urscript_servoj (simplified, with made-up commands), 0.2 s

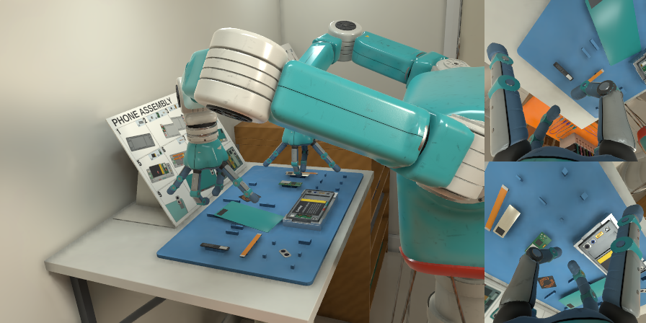R joints 109 49 -92 114 106 -73 -5, 390 -108 74, -1 0 -100, 3 100 0, 18, tips 0 -16 123, 94 0 110, 0 15 123, -95 0 109. L joints 116 58 -104 98 -63 75 -37, 481 207 126, -1 0 -100, -2 -100 0, 26, tips 0 20 111, 94 0 110, 0 -20 111, -96 0 109. Torso joints 340. Base. Camera 83 892 480, 40 -85 -33, -91 -39 -9
right: servoj([1.8957, 0.8502, -1.6133, 1.9978, 1.8473, -1.2665, -0.0874])
right: rq_move(219)
right: set_thumb([0.000, -0.016, 0.123])
right: set_index([0.094, 0.000, 0.110])
right: set_middle([0.000, 0.015, 0.123])
right: set_ring([-0.095, 0.000, 0.109])
left: servoj([2.0313, 1.0202, -1.8155, 1.7066, -1.1010, 1.3123, -0.6507])
left: rq_move(202)
left: set_thumb([0.000, 0.020, 0.111])
left: set_index([0.094, 0.000, 0.110])
left: set_middle([0.000, -0.020, 0.111])
left: set_ring([-0.096, 0.000, 0.109])
set_torso([0.340])
set_base([0.000, 0.000, 0.0000])

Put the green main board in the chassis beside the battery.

right: servoj([1.8454, 0.9070, -1.6297, 1.9383, 1.8232, -1.2754, -0.2088])
right: rq_move(209)
right: set_thumb([0.000, -0.018, 0.123])
right: set_index([0.096, 0.000, 0.109])
right: set_middle([0.000, 0.018, 0.123])
right: set_ring([-0.096, 0.000, 0.109])
left: set_index([0.096, 0.000, 0.108])
left: set_ring([-0.095, 0.000, 0.109])
set_base([0.000, 0.000, 0.0003])
